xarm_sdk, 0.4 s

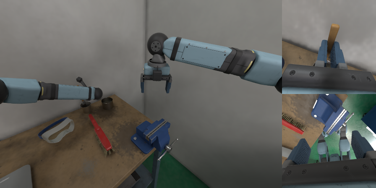R 588 -44 315, 0 0 -100, 0 -100 0, 94. L 814 433 153, 48 84 -26, 87 -50 0, 12. Camera 157 3 548, 85 3 -52, 3 -100 0
right.set_servo_cartesian([588.1, -43.8, 314.9, -180.0, 0.0, 0.0])
right.set_gripper_position(850)
left.set_servo_cartesian([814.0, 433.3, 152.5, -179.6, -74.9, 59.6])
left.set_gripper_position(107)

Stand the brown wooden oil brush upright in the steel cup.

right.set_servo_cartesian([588.0, -43.7, 315.0, -180.0, 0.0, 0.0])
left.set_servo_cartesian([817.8, 438.3, 131.1, -179.7, -74.8, 59.6])
left.set_gripper_position(0)
